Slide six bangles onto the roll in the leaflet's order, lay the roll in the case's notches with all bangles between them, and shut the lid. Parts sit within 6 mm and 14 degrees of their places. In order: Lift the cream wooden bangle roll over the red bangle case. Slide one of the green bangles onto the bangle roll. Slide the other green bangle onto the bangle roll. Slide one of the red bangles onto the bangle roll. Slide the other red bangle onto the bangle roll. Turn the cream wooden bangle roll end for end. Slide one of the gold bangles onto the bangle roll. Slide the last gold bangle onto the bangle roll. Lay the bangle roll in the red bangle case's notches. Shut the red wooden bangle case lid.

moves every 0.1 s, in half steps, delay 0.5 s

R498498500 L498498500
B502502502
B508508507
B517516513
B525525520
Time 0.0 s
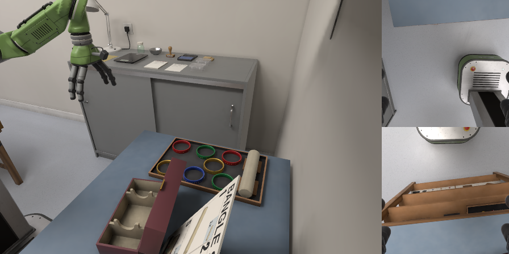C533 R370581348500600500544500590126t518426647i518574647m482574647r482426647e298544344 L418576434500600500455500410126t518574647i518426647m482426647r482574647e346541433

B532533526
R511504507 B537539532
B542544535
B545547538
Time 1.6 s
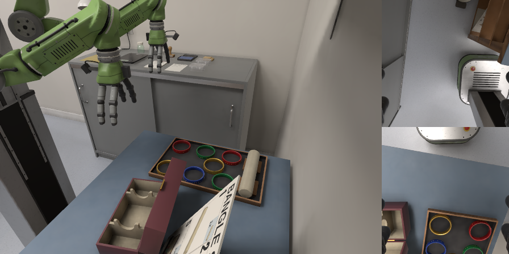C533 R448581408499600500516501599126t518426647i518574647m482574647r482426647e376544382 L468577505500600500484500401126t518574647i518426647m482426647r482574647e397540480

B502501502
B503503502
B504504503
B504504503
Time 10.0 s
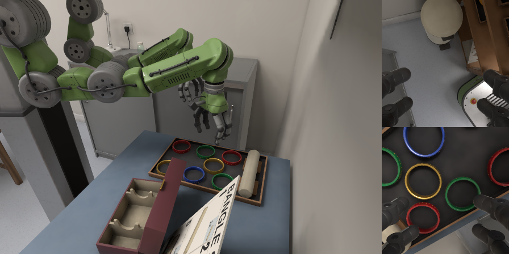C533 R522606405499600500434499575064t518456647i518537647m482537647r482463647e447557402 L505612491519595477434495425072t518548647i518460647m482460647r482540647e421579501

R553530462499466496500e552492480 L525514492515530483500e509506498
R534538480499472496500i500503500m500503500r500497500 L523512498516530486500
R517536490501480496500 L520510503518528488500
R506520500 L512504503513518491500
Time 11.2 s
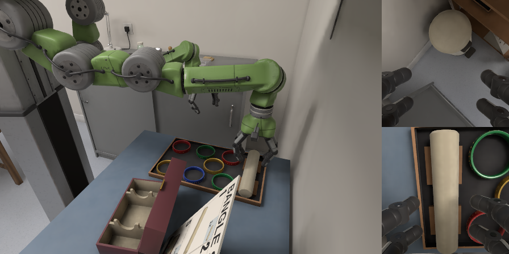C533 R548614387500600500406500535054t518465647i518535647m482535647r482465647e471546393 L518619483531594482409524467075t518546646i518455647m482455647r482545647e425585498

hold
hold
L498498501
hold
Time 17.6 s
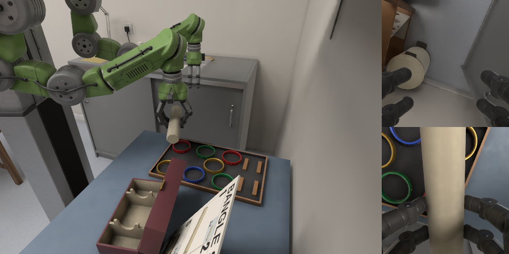C533 R487601417500600500400500501032t518476645i518525646m482525646r482476645e414561404 L505600512500600500503500600075t518546646i518455647m482455647r482545647e433565503

B480450433
B480450434
B482456441
B486465453
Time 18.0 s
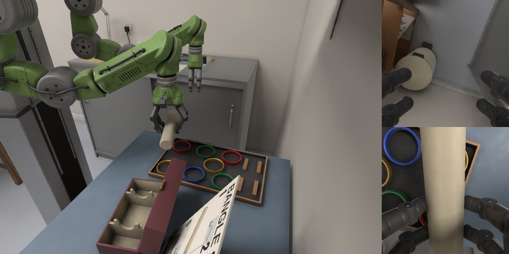C533 R482600405500600499400500507032t518476645i518525646m482525646r482476645e410561397 L506601498500600499509501600075t518546646i518455647m482455647r482545647e433565495

B491478470
B497491488
hold
Rt500529487i500457476m500457476
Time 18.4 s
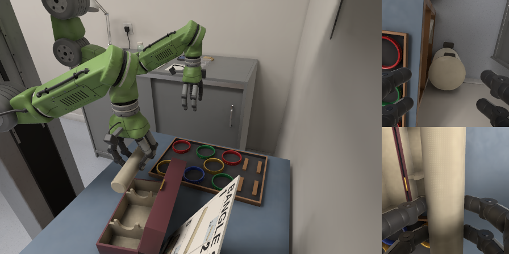C533 R461601363500600501403500526032t518476645i518525646m482525646r482476645e390561372 L502600450500600501528499596075t518546646i518455647m482455647r482545647e431565465

hold
hold
hold
hold
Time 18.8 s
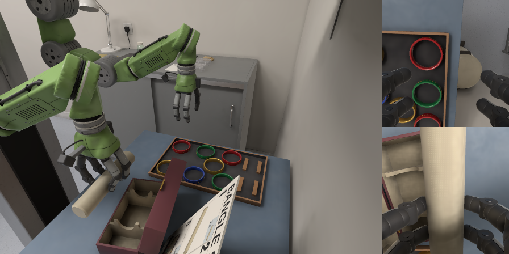C533 R451600351500600500406500533032t518476645i518525646m482525646r482476645e379561361 L499600434500600500535500594075t518546646i518455647m482455647r482545647e429565449

hold
hold
L502502500
L511512490500504500500t500503501i500496500m500496500r500504500
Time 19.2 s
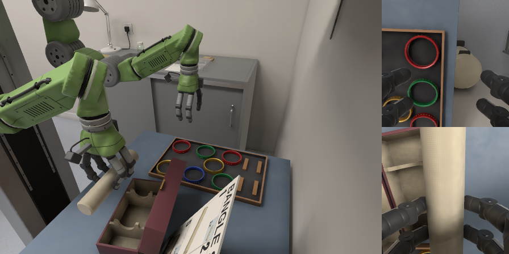C533 R452600351500600500406500533032t518476645i518525646m482525646r482476645e379561362 L499600435500600500535500594075t518546646i518455647m482455647r482545647e429565450

L522524477500506500500e521508489
Re502498500 L534538463500510500500t500502500i500497500m500497500r500503500e531510483
L542548455500512498500
L547552454500512498500
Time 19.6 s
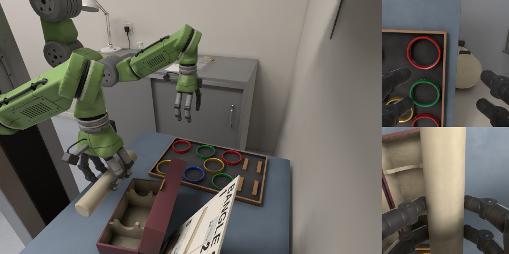C533 R452600351500600500406500533032t518476645i518525646m482525646r482476645e379561361 L499600435500600500535500594075t518546646i518455647m482455647r482545647e429565449

L546546458499512498500
L535538468499510498500
L522526477499508498500
L510512486
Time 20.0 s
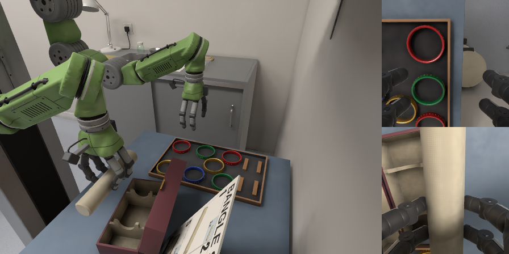C533 R452600351500600500406500533032t518476645i518525646m482525646r482476645e379561361 L505607429499600500540500592081t518548647i518452647m482452647r482548647e433567447

hold
hold
hold
L498502500500510498500t500498500i500502500m500502500r500498500
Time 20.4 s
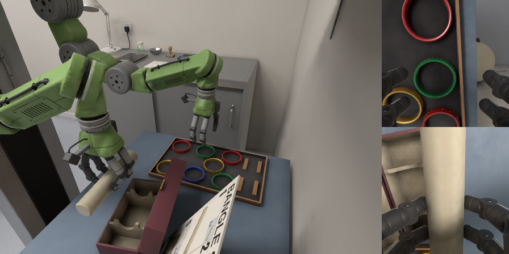C533 R452600351500600500406500533032t518476645i518525646m482525646r482476645e379560361 L514617421499600500547500588081t518548646i518452647m482452647r482548647e442569442

L498504500500522498500t500494500i500507500m500507500r500493500
L499506498500530500500t500498500i500502500m500502500r500498500
L499504498500534500500t500494500i500508500m500508500r500492500
L497506497500536500500t500502500i500498500m500498500r500502500
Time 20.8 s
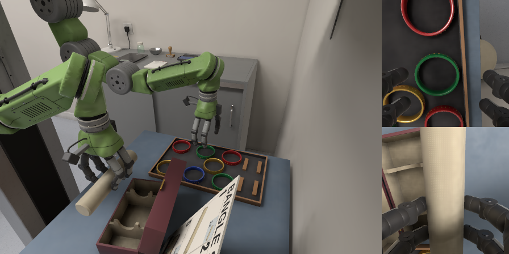C533 R452600351500600500406500533032t518476645i518525646m482525646r482476645e379560361 L515617420499600500548500588081t518548646i518452647m482452647r482548647e442569442

L497506497500538500500
L497506497500538500500
L497506497500538500500
L499508496498536500500
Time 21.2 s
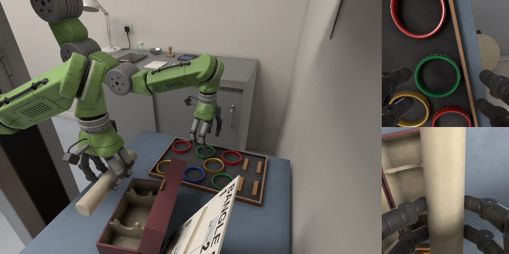C533 R452600351500600500406500533032t518476645i518525646m482525646r482476645e379560361 L515619420500600500564500577072t518544646i518456647m482456647r482544647e442570442

L499508496498536500500
L499506498500536498500
L497506497500538498500
L497506497500538500500
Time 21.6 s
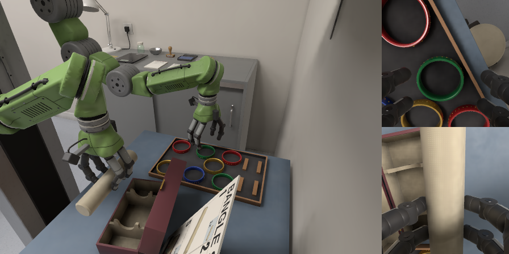C533 R452600351500600500406500533032t518476645i518525646m482525646r482476645e379560361 L514621419500600500583500556076t518546646i518454647m482454647r482546647e442572442

L497506497500536500500
L497506497500536500500
L497508495500538500500
L499508496500538500500
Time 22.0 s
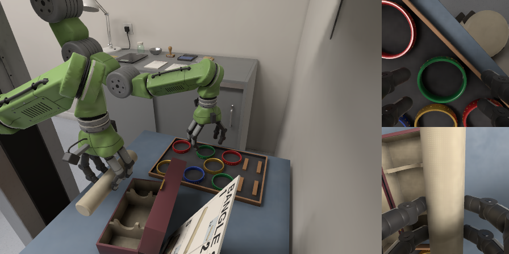C533 R452600351500600500406500533032t518476645i518525646m482525646r482476645e379560361 L515622418500600500595500532076t518546646i518454647m482454647r482546647e442573442

L499508498500536498500
L496512499500528498500
L496518499500520500500
L499524498498510500500
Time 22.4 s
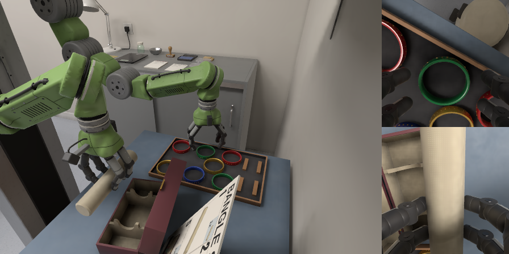C533 R452600351500600500406500533032t518476645i518525646m482525646r482476645e379560361 L514624418500600500600500509076t518546646i518454647m482454647r482546647e442573441

Ri500456475r500541479 L498528500500504500500
L498518501
hold
hold
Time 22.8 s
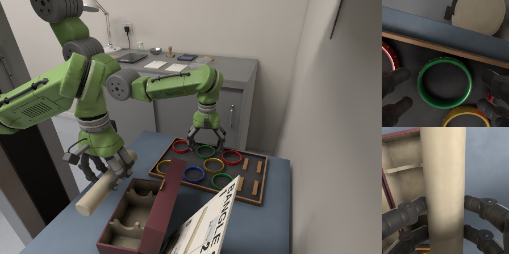C533 R452600351500600500406500533032t518476645i518525646m482525646r482476645e379560361 L514627417500600500599500484076t518546646i518454647m482454647r482546647e442575441

Lt500497500i500502500m500502500r500497500
Lt500491500i500508500m500508500r500491500
Lt500497500i500504500m500504500r500495500
Lt500486498i500521497m500521497r500479497
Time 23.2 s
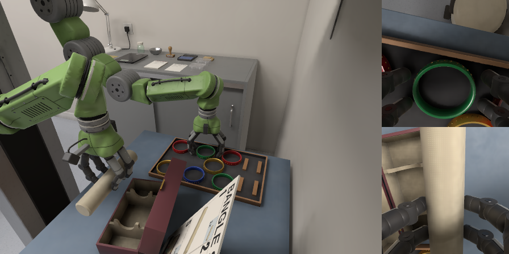C533 R452600351500600500406500533032t518476645i518524646m482525646r482476645e379560361 L514631417500600500598500482076t518546646i518454647m482454647r482546647e442576441

Lt500474494i500538490m500538490r500463490
Lt500464489i500548481m500548481r500452481
L498494500t500474493i500536488m500537488r500462487
L498470500t500480495i500529492m500529492r500470492
L496442499498498501500t499485497i500522495m500523495r500477495
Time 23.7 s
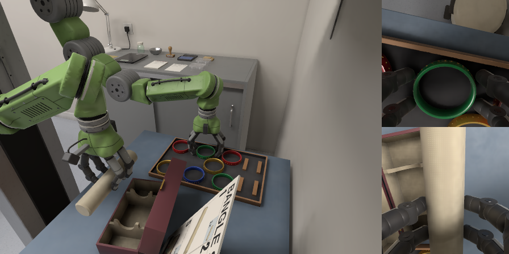C533 R452600351500600500406500533032t518476645i518524646m482525646r482476645e379560361 L514631417500600500598500482062t518539646i518461647m482461647r482538646e442576441

L485436492493492511500t499489498i500518496m500518496r500481496
L472448487489486520500t499491498i500515497m500515497r500484497
L467466483485482527500t500491499i500513498m500514498r500486498
L466480481484480529500t500492499m500513498
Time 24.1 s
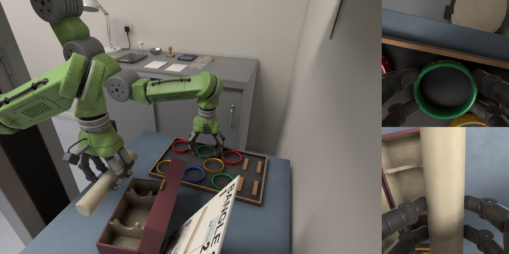C533 R452600351500600500406500533032t518476645i518524646m482525646r482476645e379560361 L514629417500600500598500482054t519535646i518465646m482465646r482535646e442575441

L466486481484478529500i500513498
L466486481482478529500
L464486480482478529500
L464488480484480529500
